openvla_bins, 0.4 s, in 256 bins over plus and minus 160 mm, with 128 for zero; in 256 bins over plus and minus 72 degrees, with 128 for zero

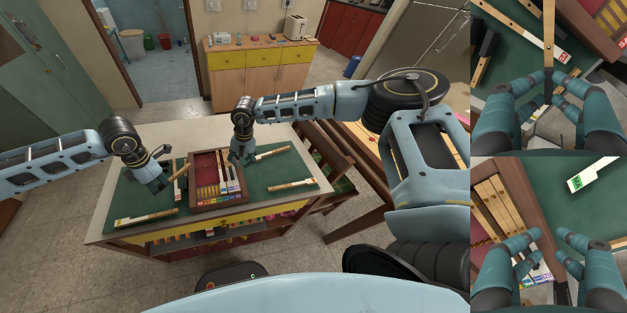R 26 18 600, -1 63 78, 99 12 -9, 17, tips 18 -16 131, 19 17 131, -19 17 131, -19 -17 131. L -252 93 514, -1 62 78, 76 52 -40, 7, tips 19 11 130, 19 -11 130, -19 -11 130, -19 12 130. Base. Camera 1377, 0 -63 -78

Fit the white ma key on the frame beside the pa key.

190 99 173 127 171 180 40 128 128 128 128 128 128 128 128 128 128 128 128 212 106 146 130 100 93 0 128 128 128 128 128 128 128 128 128 128 128 128 128 128 128
